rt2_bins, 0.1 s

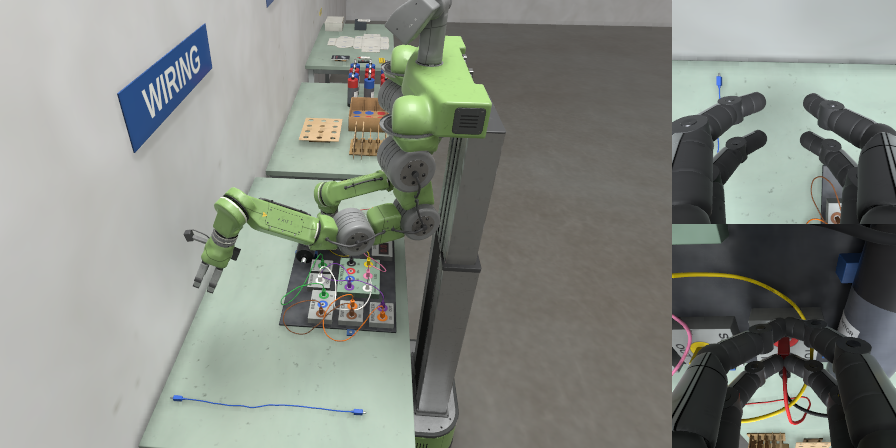R 294 -151 864, 0 -31 -95, 100 1 -1, 0, tips 18 -3 145, 18 6 146, -18 7 147, -18 -8 147. L 568 337 1087, 41 0 -91, 0 -100 0, 30, tips 18 23 147, 18 -23 147, -18 -23 147, -18 23 146. Base. Camera 159 1207 1925, 7 -80 -59, -100 -9 0

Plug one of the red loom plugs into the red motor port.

0 128 127 126 128 128 128 255 128 128 128 128 128 128 128 128 128 128 128 128 128 128 128 128 128 128 195 128 128 128 128 128 128 128 128 128 128 128 128 128 128 128
